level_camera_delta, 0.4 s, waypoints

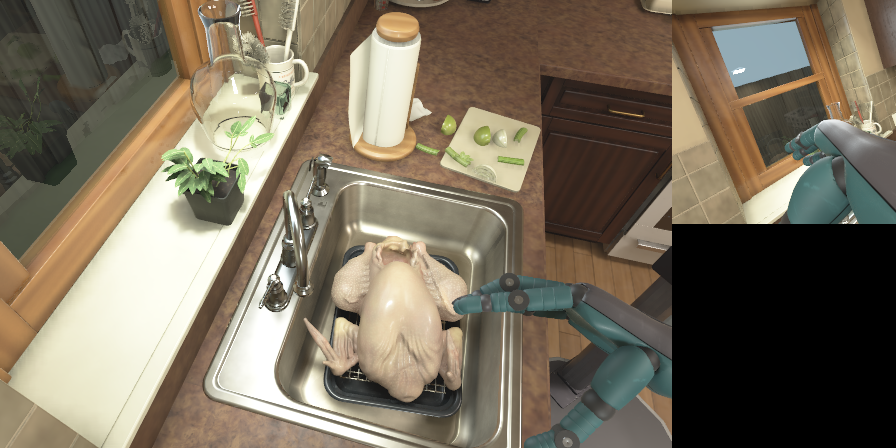R 140 346 140, -88 40 -26, -38 -27 88, 93, tips 15 -10 122, 21 103 119, 4 105 123, -13 105 119, -28 101 98. Camera 814, 2 77 63, 100 -3 0

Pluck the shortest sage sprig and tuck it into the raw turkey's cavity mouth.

R500500500500500500475t504518503i500484504m500483502r499488503l496491505
